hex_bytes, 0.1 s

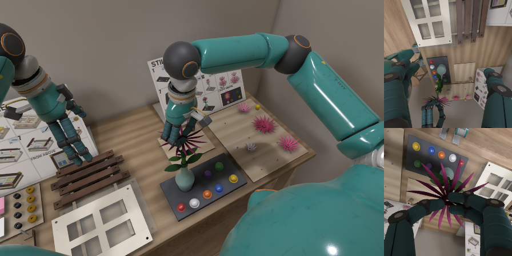R -30 473 384, -4 100 0, -63 -3 -78, 5, tips 0 -14 130, 12 8 130, -12 8 130. L -265 406 345, 18 98 6, -32 1 95, 126, tips 0 75 145, 12 -74 147, -12 -74 147. Base. Camera 750, -1 75 66, 100 1 0

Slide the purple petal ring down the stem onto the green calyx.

80180181A800800800FBB800800800800800800800800800800800800800800800000800800800800800800800800800800800800
